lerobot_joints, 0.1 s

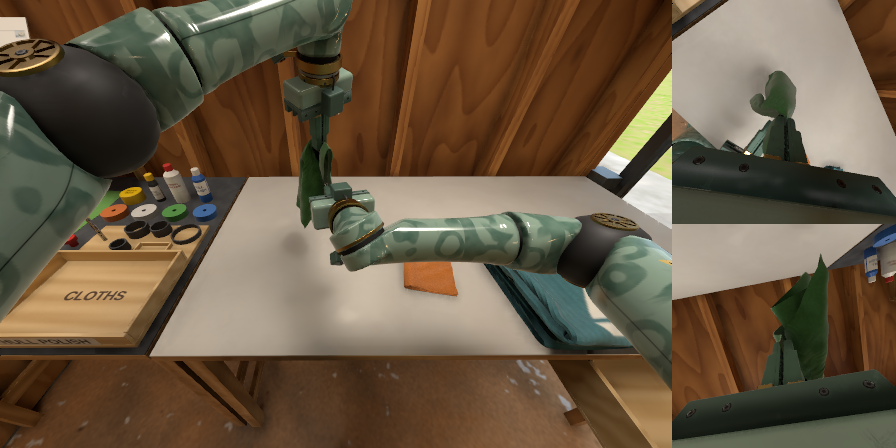R joints 91 20 -92 108 27 -88 115, 621 12 1034, 95 24 -21, -24 97 1, 2. L joints 122 -3 -93 39 133 -116 -57, 649 33 1133, 26 6 -96, 65 -75 13, 3. Torso joints 269. Base. Head 0 40. Camera 180 0 1313, 76 0 -65, 0 -100 0
{"right_j1.pos": 91.0, "right_j2.pos": 20.4, "right_j3.pos": -92.5, "right_j4.pos": 107.9, "right_j5.pos": 27.0, "right_j6.pos": -87.7, "right_j7.pos": 115.4, "right_grip.pos": 2, "left_j1.pos": 121.5, "left_j2.pos": -3.3, "left_j3.pos": -92.7, "left_j4.pos": 39.2, "left_j5.pos": 132.7, "left_j6.pos": -116.5, "left_j7.pos": -57.0, "left_grip.pos": 2, "t1.pos": 268.9, "forward.pos": 0.0, "left.pos": 0.0, "turn_left.pos": 0.0, "pan.pos": 0.0, "tilt.pos": 40.1}

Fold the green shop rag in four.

{"right_j1.pos": 91.0, "right_j2.pos": 20.4, "right_j3.pos": -92.5, "right_j4.pos": 107.9, "right_j5.pos": 27.0, "right_j6.pos": -87.7, "right_j7.pos": 115.4, "right_grip.pos": 3, "left_j1.pos": 121.6, "left_j2.pos": -3.3, "left_j3.pos": -92.7, "left_j4.pos": 39.2, "left_j5.pos": 132.7, "left_j6.pos": -116.5, "left_j7.pos": -57.0, "left_grip.pos": 4, "t1.pos": 268.9, "forward.pos": 0.0, "left.pos": 0.0, "turn_left.pos": 0.0, "pan.pos": 0.0, "tilt.pos": 40.2}
